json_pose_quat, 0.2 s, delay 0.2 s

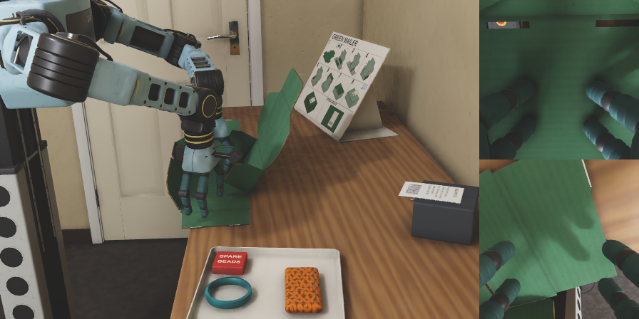R 398 -222 43, 0 11 -99, -31 -94 -10, 70, tips 18 -43 131, 19 43 131, -19 42 131, -19 -43 131. L 397 51 17, 0 0 -100, 100 4 0, 42, tips 19 30 131, 19 -29 131, -19 -28 131, -19 29 131. Base. Camera 530 -1318 534, -4 94 -34, 100 3 -5
{"right": {"position": [0.398, -0.222, 0.043], "rotation": [0.052, -0.986, 0.159, 0.010], "gripper": 0.070, "thumb": [0.018, -0.043, 0.131], "index": [0.019, 0.043, 0.131], "middle": [-0.019, 0.042, 0.131], "ring": [-0.019, -0.043, 0.131]}, "left": {"position": [0.397, 0.051, 0.017], "rotation": [0.000, 0.692, 0.722, 0.001], "gripper": 0.042, "thumb": [0.019, 0.030, 0.131], "index": [0.019, -0.029, 0.131], "middle": [-0.019, -0.028, 0.131], "ring": [-0.019, 0.029, 0.131]}, "base": [0.000, 0.000, 0.000]}

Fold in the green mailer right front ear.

{"right": {"position": [0.337, -0.254, 0.040], "rotation": [0.071, -0.995, -0.061, 0.020], "middle": [-0.019, 0.043, 0.131]}, "left": {"position": [0.396, 0.052, 0.006], "rotation": [0.000, 0.693, 0.721, 0.000], "gripper": 0.050, "thumb": [0.019, 0.032, 0.131], "index": [0.019, -0.034, 0.133], "middle": [-0.019, -0.036, 0.133], "ring": [-0.019, 0.030, 0.131]}}
